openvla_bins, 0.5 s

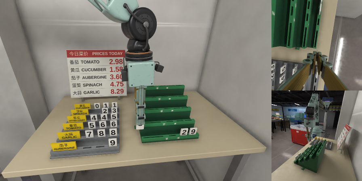R 18 113 538, 3 91 42, 12 41 -90, 5. Base. Camera 456, 1 -91 -41

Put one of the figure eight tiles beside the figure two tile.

216 134 150 128 128 128 0 128 128 128
